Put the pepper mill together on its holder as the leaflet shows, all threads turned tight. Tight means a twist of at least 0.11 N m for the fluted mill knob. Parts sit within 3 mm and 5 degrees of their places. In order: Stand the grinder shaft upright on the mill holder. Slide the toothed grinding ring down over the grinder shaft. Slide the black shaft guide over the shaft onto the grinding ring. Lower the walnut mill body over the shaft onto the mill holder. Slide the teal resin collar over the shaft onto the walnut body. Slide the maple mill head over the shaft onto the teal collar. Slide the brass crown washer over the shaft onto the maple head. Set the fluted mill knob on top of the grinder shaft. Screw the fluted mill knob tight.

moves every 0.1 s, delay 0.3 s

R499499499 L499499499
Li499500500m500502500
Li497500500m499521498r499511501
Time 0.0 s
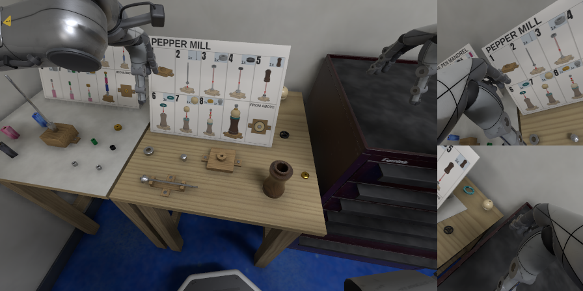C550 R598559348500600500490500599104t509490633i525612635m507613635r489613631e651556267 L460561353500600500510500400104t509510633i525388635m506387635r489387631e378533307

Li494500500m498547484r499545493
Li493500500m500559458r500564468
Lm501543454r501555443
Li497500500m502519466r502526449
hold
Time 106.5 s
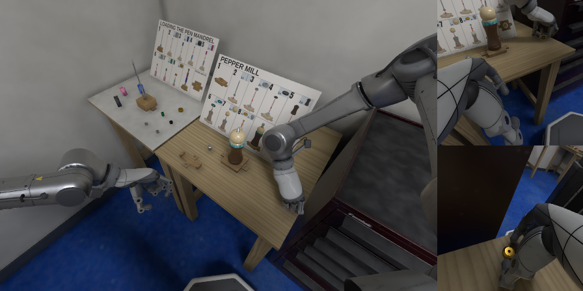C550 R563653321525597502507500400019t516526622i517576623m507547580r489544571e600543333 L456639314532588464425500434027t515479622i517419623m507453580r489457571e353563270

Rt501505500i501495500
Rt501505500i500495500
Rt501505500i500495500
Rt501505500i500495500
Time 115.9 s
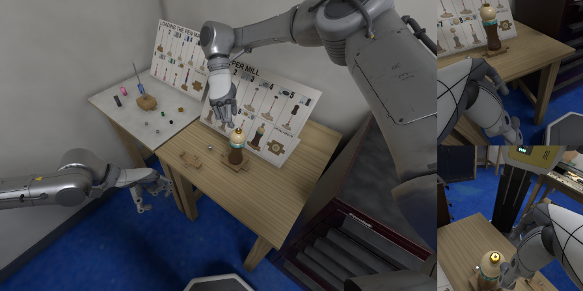C550 R513600364531595490478497403042t513514632i518593634m506552605r489544571e558527341 L456639314532588464425500434027t515479622i517419623m507453580r489457571e353563269

Rm500511500
hold
Rm500502500
Lt500501501i500499502m500500501
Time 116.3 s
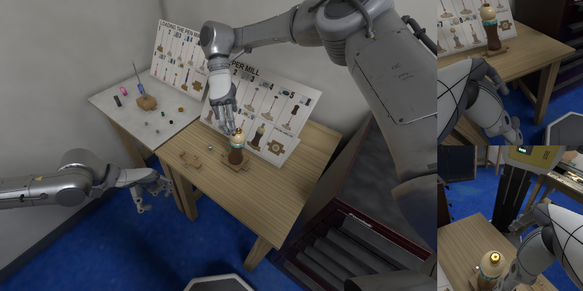C550 R513600364531595490478497403102t509491633i526611635m507609635r489544571e558527341 L456639314532588464425500434027t515479622i517419623m507453580r489457571e353563269

Lt499506506i501492508m499499512
Lt496516511i504480512m498486536
Lt495525510i504474509m499454551
Lt496523505i506479503m501439541
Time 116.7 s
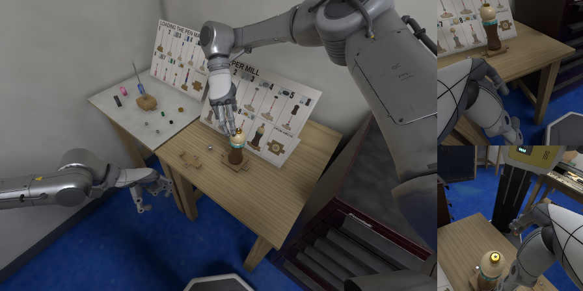C550 R513600364531595490478497403104t509490633i526613635m507613635r489544571e558527341 L456639314532588464425500434030t514481624i516416626m507453583r489457571e353563269

Li506490500m502454518
Lt499507499i505496500m501473503
Lm500490500
Lm500494500
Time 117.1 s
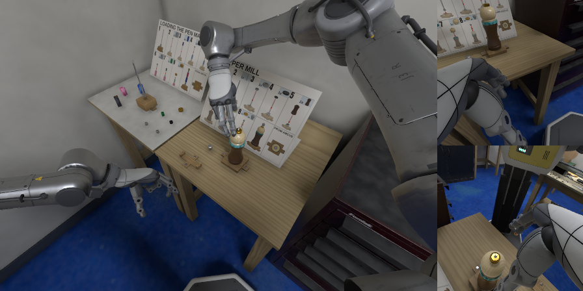C550 R513600364531595490478497403104t509490633i526613635m507613635r489544571e558527341 L456639314532588464425500434098t509507634i523389635m506398636r489457571e353563269

R500499498501497500500t501506501i500496501m500497500
R497500496502493501500t502510501i500493501m500493500
R494500495503489503500t502512501i500490501m500490500
R492500494503486504500t502511500i500490500m500489500
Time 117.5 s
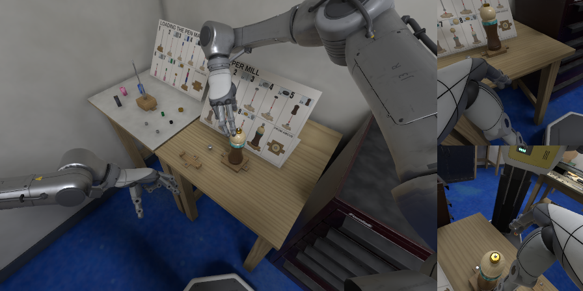C550 R512600364531595491480498402104t509491633i526612635m507612635r489544571e558527341 L456639314532588464425500434104t509510633i526389635m507388636r489457571e353563269

R491500494503484504500t502511500i500490499m500489500
R491501495503483505500t502511500i500491499m500489500
R491501497503483505500t502511500i500491500m500489500
R492502497502483504500t502511500i500490500m500489500
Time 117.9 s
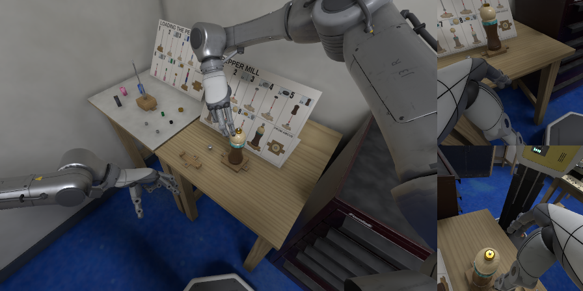C550 R509600362527596502500502400076t511506634i526598636m507599635r489544571e555524341 L456639314532588464425500434104t509510633i526389635m507387635r489457571e353563269

R493503498502483504500t502510500i500489500m500489500
R493504500502483505500t501509500i500489500m500489500
R493505502501483505500t500503500i500490500m500495500
R494505504500483504500t500502500i500495500m500495500
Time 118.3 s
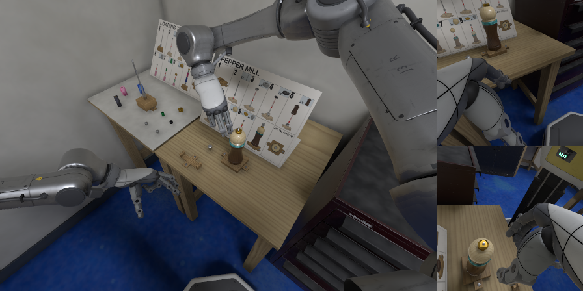C550 R504602362518598511526506404050t513519634i526586635m507585636r489544571e552523340 L456639314532588464425500434104t509510633i526389635m507387635r489457571e353563269

R494506506500483503500t500502500i500496500m500496500
R494508507500483503500t500502500i500499500m500498500
R495509509500483503500t500507499i500496499m500496499r500500498
R495510511500482502500t500501500i500499500m500499500r500499500
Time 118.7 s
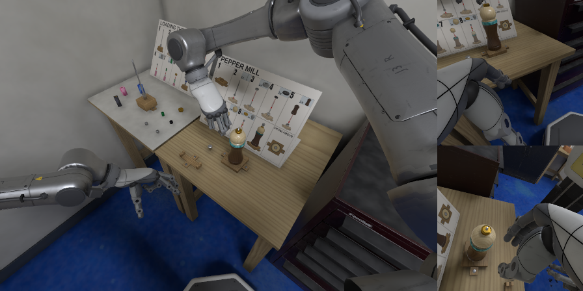C550 R500605365509598515550509414037t514524634i526577635m507577636r489544571e548523340 L456639314532588464425500434104t509510633i526389635m507387635r489457571e353563269

R496511512499482501500t500502500i500498500m500498500e484507499
R496513512499483501500t500498500i500501500m500501500r500500501e484508499
R496514512499483501500t500499500i500501500
R497515511498483501500m500501500
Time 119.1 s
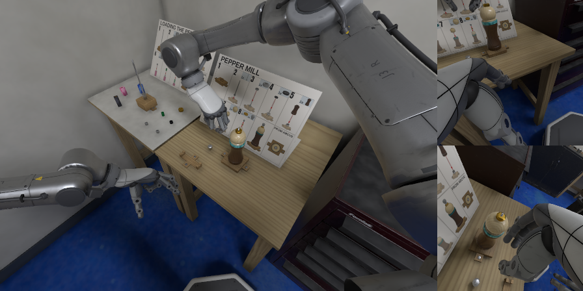C550 R497610370501599515571509430031t515527634i526575635m507575635r489543571e543526340 L456639314532588464425500434104t509510633i526389635m507387635r489457571e353563269

R497516510498483501500
R497518509497482500500
R497521507497483499500
R497524505496483498500
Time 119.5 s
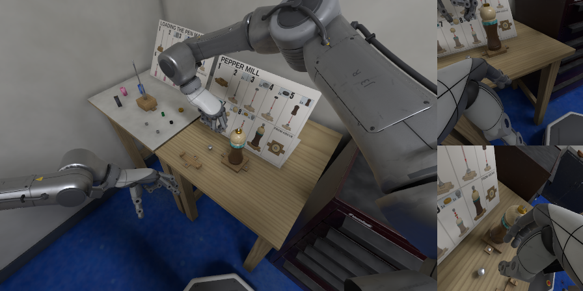C550 R495617375496599511587508451033t515526634i526576635m507576635r489543571e538531340 L456639314532588464425500434104t509510633i526389635m507387635r489457571e353563269

R497527503496484497500
R498532502497485497500
R499532501498489498500
R500528500499494499500
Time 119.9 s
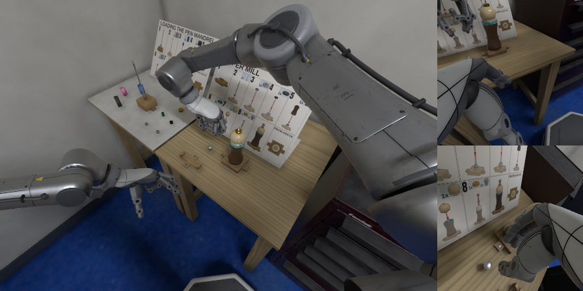C550 R493628378498600503597503474033t515526634i526576635m507576635r489543571e531539339 L456639314532588464425500434104t509510633i526389635m507387635r489457571e353563269

R500519499500497499500
R501508498
hold
hold
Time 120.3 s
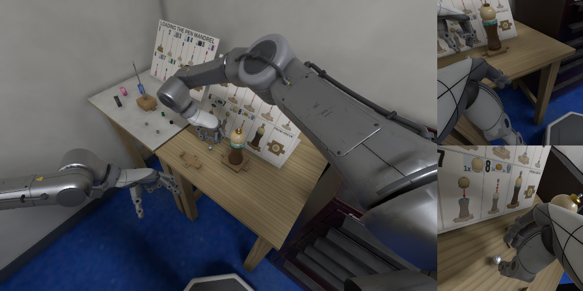C550 R493640378500600499599500486033t515526634i526576635m507576635r489543571e527548337 L456639314532588464425500434104t509510633i526389635m507387635r489457571e353563269

hold
hold
R501508500
R501516500
R501517499
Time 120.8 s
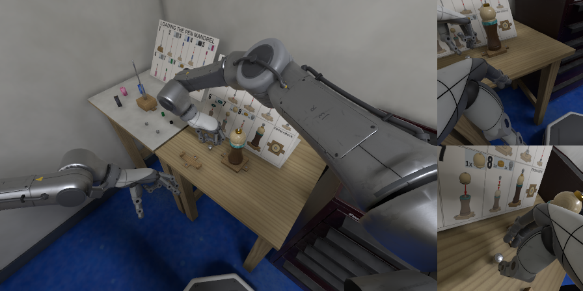C550 R493640378500600500599500486033t515526634i526576635m507576635r489543571e527548337 L456639314532588464425500434104t509510633i526389635m507387635r489457571e353563269

R501513499
R501510498
R501507498
hold
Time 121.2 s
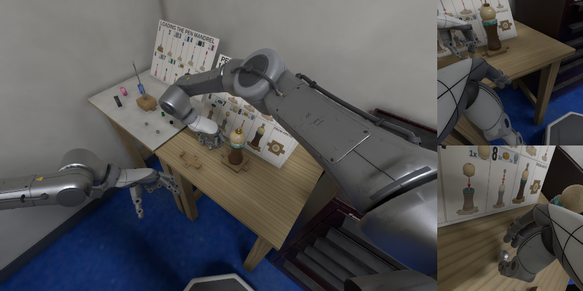C550 R493647379500600499599499486033t515526634i526576635m507576635r489543571e525555336 L456639314532588464425500434104t509510633i526389635m507387635r489457571e353563269

R501501499
Rt500501500i500499500m500498500
Rt501504500i500496500m500495500
hold
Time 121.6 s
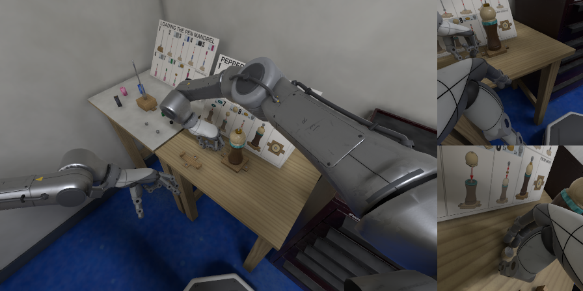C550 R493650379500600500599500486033t515526634i526576635m507576635r489543571e524557336 L456639314532588464425500434104t509510633i526389635m507387635r489457571e353563269

Ri500496500m500495500
Rt500503500i500496500m500495500
Ri500496500m500495500
Rt500503500i500496500m500495500
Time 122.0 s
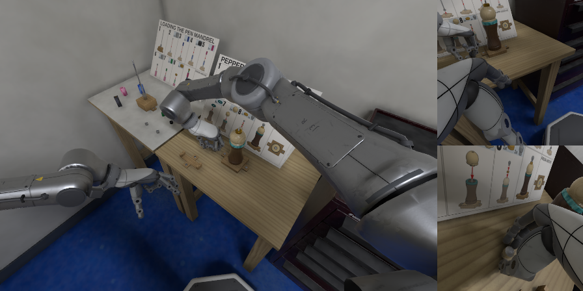C550 R493650379500600500599500486026t515530634i526572635m507571635r489543571e524557336 L456639314532588464425500434104t509510633i526389635m507387635r489457571e353563269

Rt500503500i500496500m500495500
Rt500503500i500496500m500495500
Rt500503500i500495500m500498500
Rt500499500i500495500m500500499
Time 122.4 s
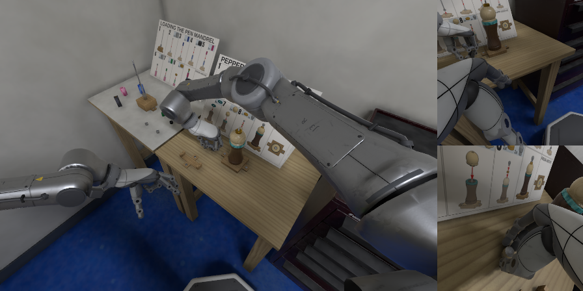C550 R493650379500600500599500486018t516532634i526567635m507565635r489543571e524557336 L456639314532588464425500434104t509510633i526389635m507387635r489457571e353563269

Ri500495500
Ri500495500
Rt500503500i500499500m500499500
Rt501508498i499499499m500497499r500500498
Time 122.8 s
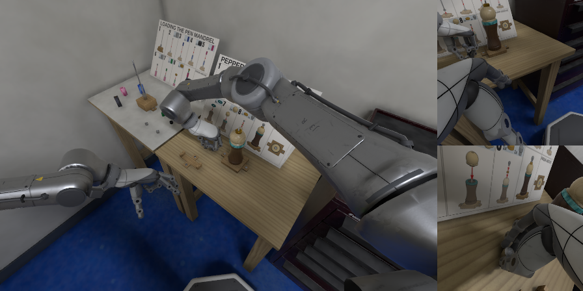C550 R493650379500600500599500486014t516533634i526562636m507564635r489543571e524557336 L456639314532588464425500434104t509510633i526389635m507387635r489457571e353563269

Rt501509498r500500497
Rt501508498i499498499m500497499r500500497
Rt500507498i499496498m500496498r500500497
Rt500508498i499495498m500495498r500500497
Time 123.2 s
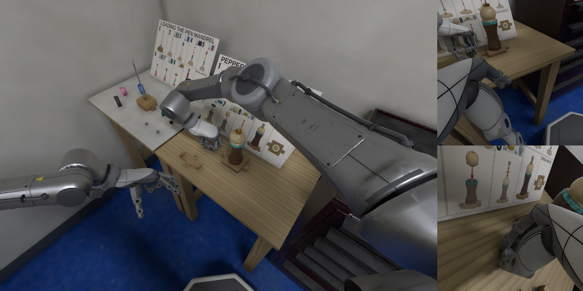C550 R493650379500600500599500486012t516534634i526561636m507564635r489544570e524557336 L456639314532588464425500434104t509510633i526389635m507387635r489457571e353563269

Rt500508498r500500497
Rt500509498r500500497
R501496499t500509498r500501497
R502486499500499500500t500509498r500501497
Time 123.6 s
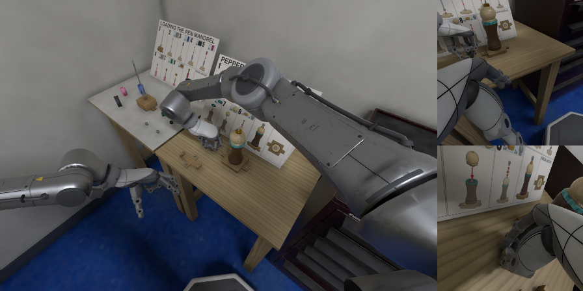C550 R493650379500600500599500486011t516534634i525561635m507563635r489544566e524557336 L456639314532588464425500434104t509510633i526389635m507387635r489457571e353563269

R503474498t500509498r500501497 L503499500499500500500t501496501i500501500m500502500
R504463497501497500500t500509497r500501498 L509496507497498497500t501492501i500504500m500505500
R506455497501495500500t500511497m499494498 L517493516494496494500t502490501i500506500m500508500
R509452497500493500500t501512496i499494498r500502499 L524491524491495492500t502489500i500506499m500510500
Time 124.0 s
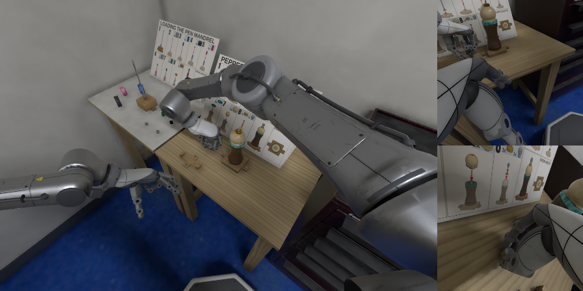C550 R493646378500600500599500487011t516534634i526561635m507563635r489545563e526551337 L456639314532587464425500434104t509510633i526389635m507388635r489457571e353563270

R512452495500490500500t500513496m499493497 L529490529489495489500t502490500m500511500
R515454493501486500500t501513496i499493498m500493497e519452498 L530489533489495488500t501497500i500505499m500510500
R517456492501484500500t500513496 L530489533489495488500t501497500m500505500
R520459488500484500500t500513496 L530488533489495488500i500504500m500503500
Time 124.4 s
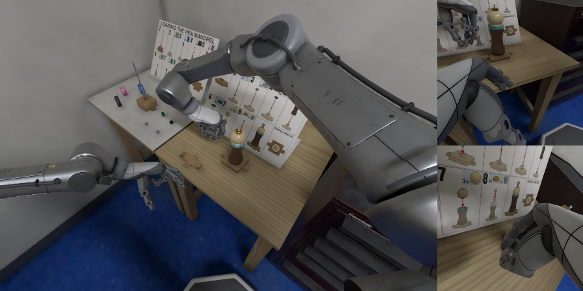C550 R495627378500600502600500496011t516535634i526561635m506563635r489546561e534532339 L464636322543579457429500429083t511497634i525399636m507397635r489457571e359567280

R522463485499484500500t500513496 L530489534488496487500t500499500i500499500m500501500
R526469481498484499500t500513496 L529489537488497487500t500495500i500502500m500504500r500500499
R529475478497485498500t500513496 L526489538489498487500t500499500i501500500m500501500r501500500
R527478481497487498500t500513496 L523490538489498487500i501500500r500500501e536528520
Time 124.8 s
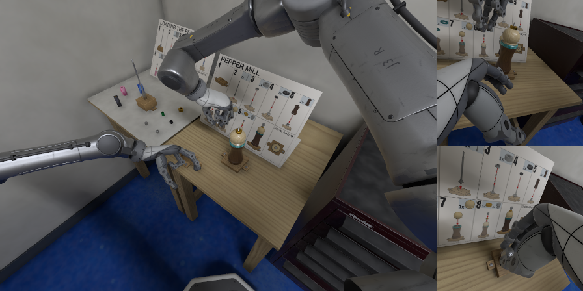C550 R503608373499600504598501519010t516535634i526560635m507563635r489547560e546511336 L478630337560560447434500425073t511493634i525403636m507405635r489457571e369578290

R522482485498489499500t500513496 L521490537489497486500i500502500m500498500r500500501e538525519
R516494489499492499500t500513496m499492497 L518490537490496486500t500501500e539523518
R511507493499495499500t500513497i498494498 L516491536490496486500e540521517
R505508496499497500500t500513497 L518492532490496487500
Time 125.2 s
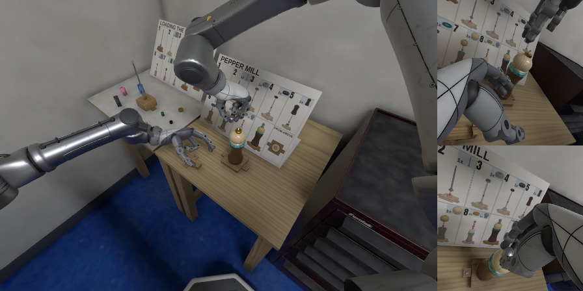C550 R513598365499600501592500540010t516535634i526560635m507563635r489547560e559499331 L489625354571536440436499423071t512492634i526403636m507406635r489457572e385590299

Rt500511497i499495498m500494497 L521492526491497488500
Rt500509498i499496499m500495498 L523493513494497491500
Rt499509497 L522495501497498495500e522516500
Rt499509497 L513498497499499498500
